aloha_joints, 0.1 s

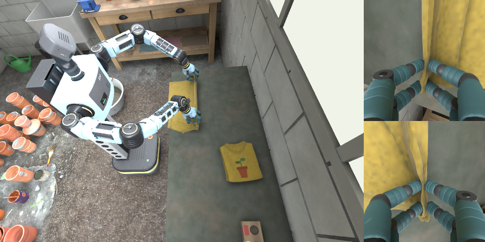R joints 88 18 -105 73 72 -62 63, 620 -68 859, 39 0 -92, 92 0 39, 0, tips 19 -10 128, 19 7 128, -19 9 129, -19 -8 129. L joints 89 48 -105 83 75 -55 41, 621 283 859, 40 0 -92, -92 0 -40, 0, tips 18 11 129, 19 -6 128, -19 -8 129, -19 8 129. Torso joints 670. Base. Camera 637 -617 1805, -10 50 -86, 99 1 -11
[1.552, 0.845, -1.836, 1.442, 1.318, -0.963, 0.713, 0.00, 0.018, 0.011, 0.129, 0.019, -0.006, 0.128, -0.019, -0.008, 0.129, -0.019, 0.008, 0.129, 1.542, 0.309, -1.835, 1.275, 1.249, -1.087, 1.104, 0.00, 0.019, -0.010, 0.128, 0.019, 0.007, 0.128, -0.019, 0.009, 0.129, -0.019, -0.008, 0.129, 0.670, 0.000, 0.000, 0.000]

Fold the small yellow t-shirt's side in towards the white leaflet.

[1.547, 0.837, -1.832, 1.426, 1.317, -0.953, 0.706, 0.00, 0.019, -0.013, 0.115, 0.019, 0.027, 0.102, -0.019, 0.027, 0.103, -0.019, -0.027, 0.102, 1.537, 0.302, -1.833, 1.255, 1.246, -1.080, 1.098, 0.00, 0.019, 0.013, 0.115, 0.019, -0.026, 0.103, -0.019, -0.026, 0.103, -0.019, 0.026, 0.103, 0.670, 0.000, 0.000, 0.000]
